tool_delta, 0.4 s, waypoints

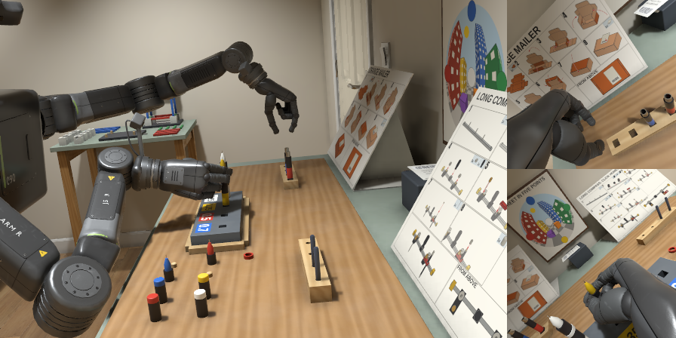R -85 260 1039, 69 29 67, 70 -1 -71, 0, tips 18 49 120, 18 54 122, 5 41 81, -10 41 58, -21 41 52. L 58 232 1353, 0 100 0, -100 0 0, 13, tips 15 -27 125, 15 -67 125, 6 -43 74, -10 -40 66, -21 -39 60. Base. Camera 371, -2 24 97, 100 10 0

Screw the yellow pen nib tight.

R500505499467501510501t506541466i508461472m502504512r500500500l500500500 L501500500500500500499t500500500i500500500m500500500r500500500l500500499 B500500500
